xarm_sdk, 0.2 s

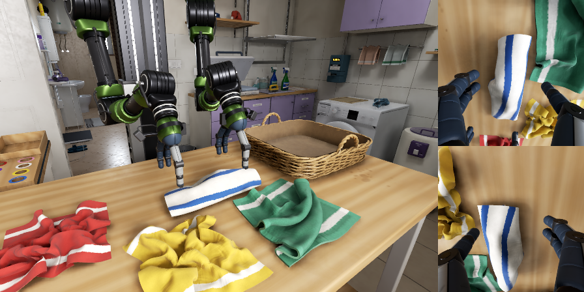R 563 -118 972, 0 -1 -100, -100 1 0, 108, tips 0 -63 146, 12 62 147, -12 62 147. L 598 61 992, 1 0 -100, 100 0 1, 104, tips 0 61 146, 12 -60 147, -12 -60 147. Base. Camera 1108 -289 1263, -80 47 -36, 51 86 0
right.set_servo_cartesian([563.1, -117.7, 972.1, 179.8, -0.3, -90.4])
right.set_gripper_position(730)
right.move_thumb(0.0, -63.4, 145.5)
right.move_index(11.5, 62.1, 147.1)
right.move_middle(-11.5, 62.0, 146.8)
left.set_servo_cartesian([598.3, 60.6, 992.4, 179.6, 0.1, 89.9])
left.set_gripper_position(703)
left.move_thumb(0.0, 61.2, 145.8)
left.move_index(11.5, -60.3, 146.7)
left.move_middle(-11.5, -60.3, 146.9)
base.move(0.0, 0.0, 0.0)

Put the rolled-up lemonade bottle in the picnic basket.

right.set_servo_cartesian([573.6, -99.6, 970.3, 179.9, -0.3, -90.3])
right.set_gripper_position(732)
right.move_thumb(0.0, -63.0, 145.4)
right.move_index(11.5, 61.9, 146.9)
right.move_middle(-11.5, 61.8, 146.6)
left.set_servo_cartesian([596.8, 65.2, 983.7, 179.6, 0.1, 89.9])
left.set_gripper_position(708)
left.move_thumb(0.0, 61.5, 145.8)
left.move_index(11.5, -60.7, 146.6)
left.move_middle(-11.5, -60.7, 146.9)
